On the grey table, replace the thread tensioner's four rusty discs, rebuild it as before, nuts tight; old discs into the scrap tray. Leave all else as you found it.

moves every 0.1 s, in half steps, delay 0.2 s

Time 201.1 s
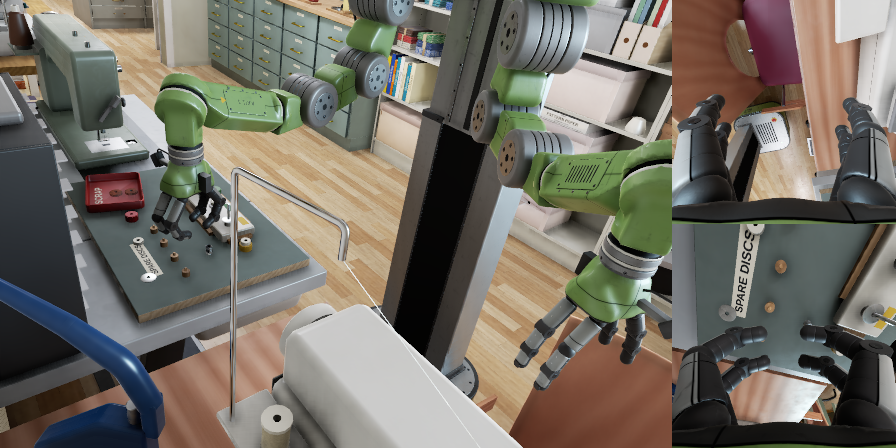C531 R446634449501600501552499586032t518476631i518524630m482524630r482476630e495582506 L593612365500600500407500462126t518574647i518426647m482426647r482574647e592575438

R471526459497466501500
R480522472496472501500
R487518483496480501500
R492512491497490501500
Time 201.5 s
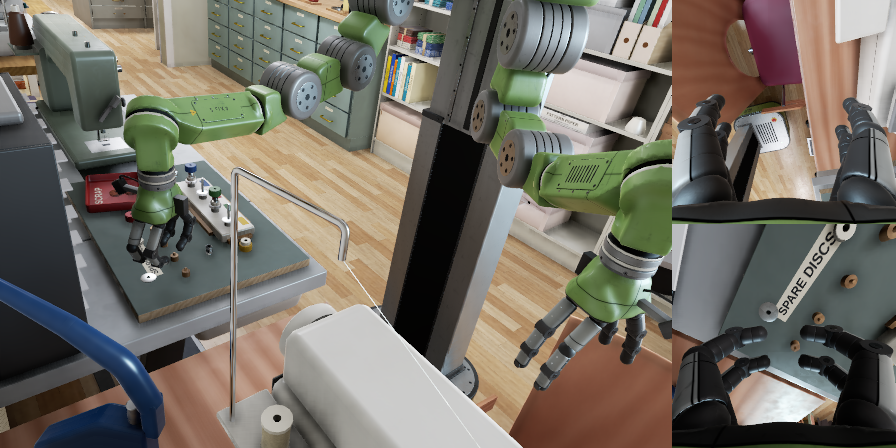C531 R437641436501600501526499597032t518476631i518524630m482524630r482476630e486573494 L593612365500600500407500462126t518574647i518426647m482426647r482574647e592575439

hold
R501500503499498502500
hold
hold
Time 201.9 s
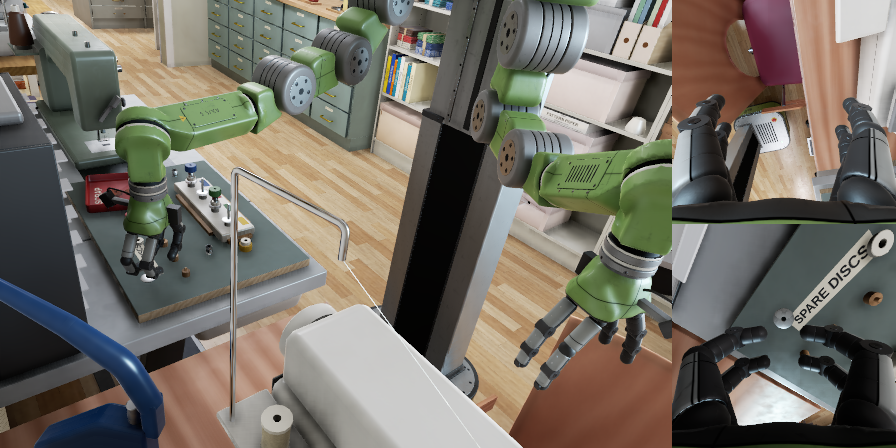C531 R435643433500600500519500598032t518476631i518524630m482524630r482476630e485571492 L593612365500600500407500462126t518574647i518426647m482426647r482574647e592575439

hold
R499504502
R499512502
R501520504
R501526504
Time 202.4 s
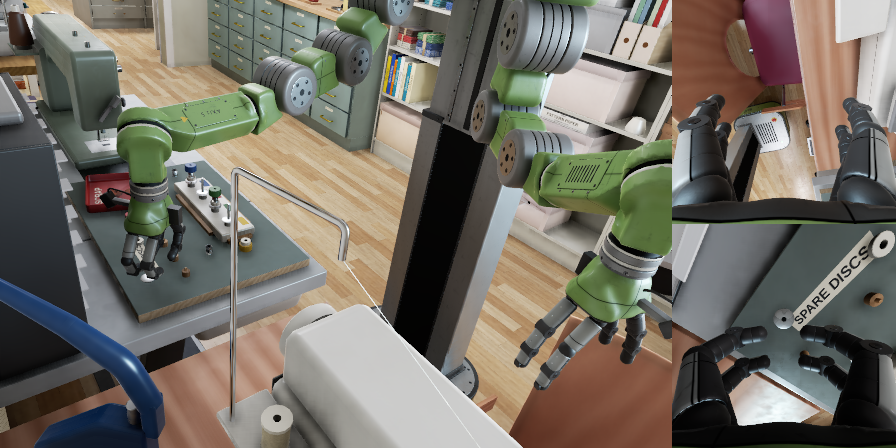C531 R435644433500600500518500598032t518476631i518524630m482524630r482476630e485572492 L593612365500600500407500462126t518574647i518426647m482426647r482574647e592575438

R501528503
R501524503
R501518503
R501510503
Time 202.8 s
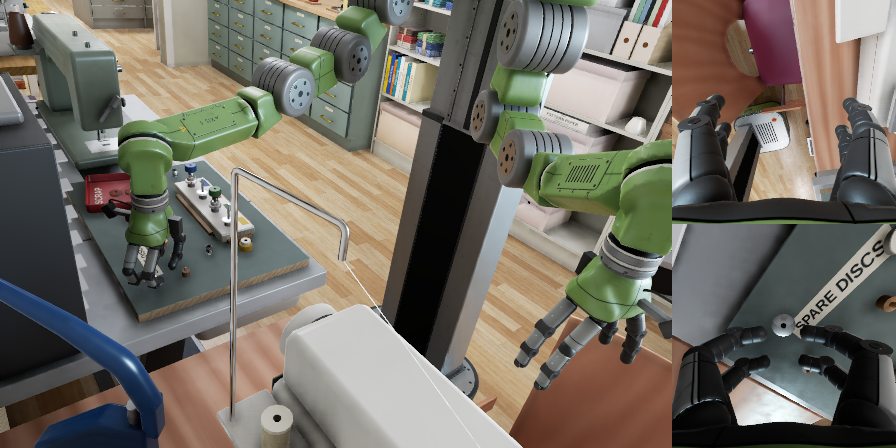C531 R435650433500600500518500598032t518476631i518524630m482524630r482476630e484572492 L593612365500600500407500462126t518574647i518426647m482426647r482574647e592575438

hold
hold
hold
R501500504
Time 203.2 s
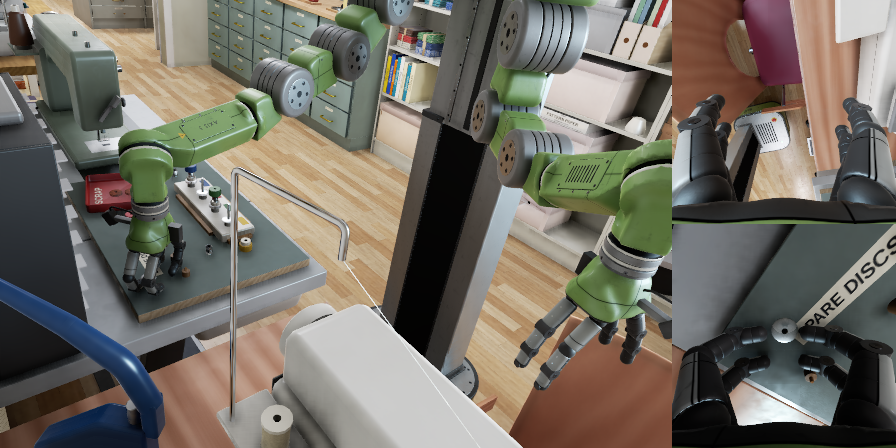C531 R435652433500600500518500598032t518476631i518524630m482524630r482476630e484572491 L593612365500600500407500462126t518574647i518426647m482426647r482574647e592575438

Rt500503499i500498500m500498500r500503500
Rt500505499i500495500m500495500r500505500
Rt500505500
Ri500495500m500495500r500505500
Rt500502500i500495500m500495500r500505500
Rt500498500i500500501m500498500r500502500
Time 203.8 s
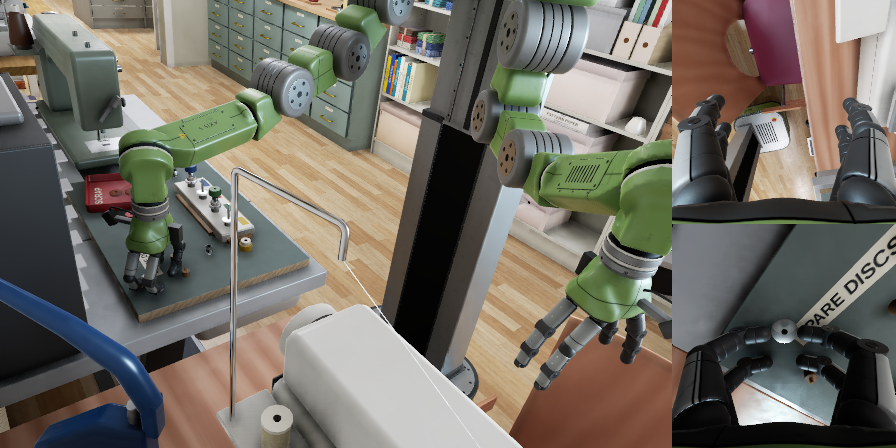C531 R435653433500600500518500598023t518481630i518520630m482519630r482480630e484572491 L593612365500600500407500462126t518574647i518426647m482426647r482574647e592575438

Rt500500499i500497499m500498499r500502499
Rt500502498i500495497m500497498r500503498
R501498503t500504499i500494498m500495498r500505498
R501494503i500494498
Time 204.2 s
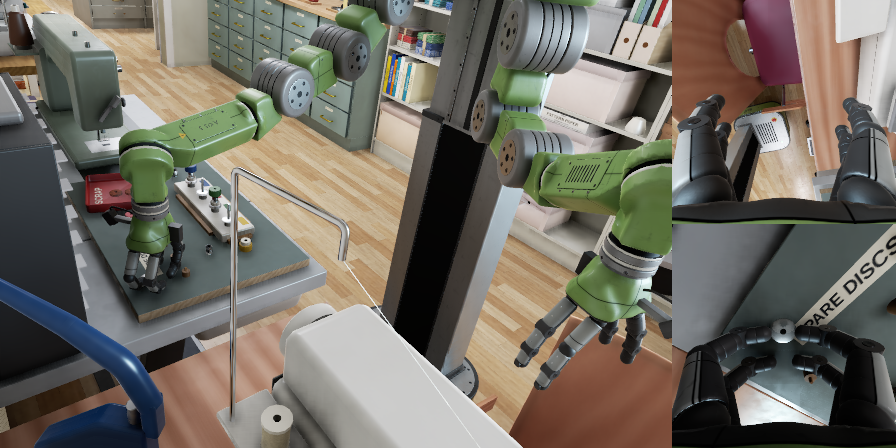C531 R435653433500600500518500598023t518480630i518519631m482516630r482484630e484572491 L593612366500600500407500462126t518574647i518426647m482426647r482574647e592575438

R501492504t500505499i500493498m500496499r500504499
R501486504t500506498i500491497m500496499r500504499
R501476503498502499500t500507497i500490496m500496499r500504499
R504462506498506499500t500508496i500488495m500496498r500504498
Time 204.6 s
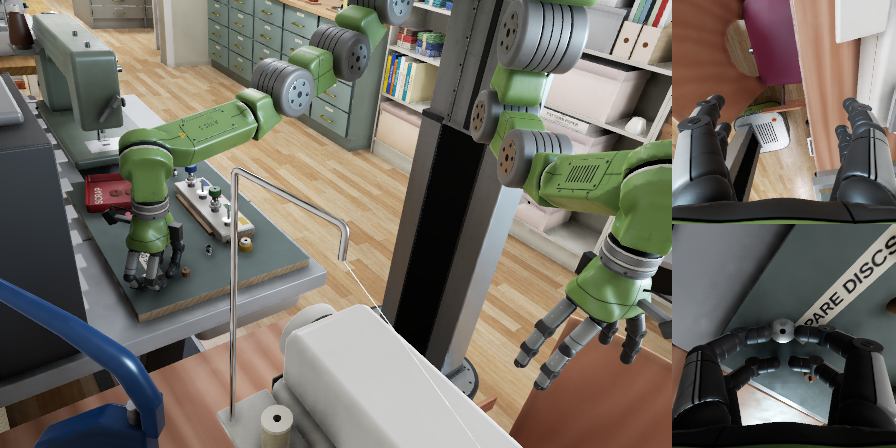C531 R435652433500600500518500598021t518481631i518518631m482511628r482488628e484572491 L593612365500600500407500462126t518574647i518426647m482426647r482574647e592575438

R508450513500510500500
R517440526500518500500
R526438542500524500500i500490495m500500501r500500501
R538446558500528500500t500507497i500491496m500501502r500498502
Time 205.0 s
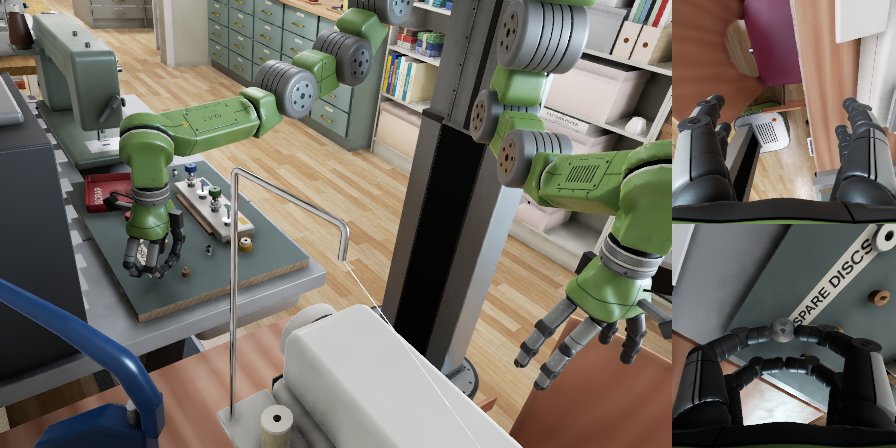C531 R436645434500600499523501597021t518481632i518518631m482507627r482492627e486574494 L593612365500600500407500462126t518574647i518426647m482426647r482574647e592575438

R543458569503530499500t500505497i500493497m500503502r500497502
R546470574503530499500i500494497
R547480574501528498500m500503501r500497501
R549488577501528498500t500504498i500495498m500503501
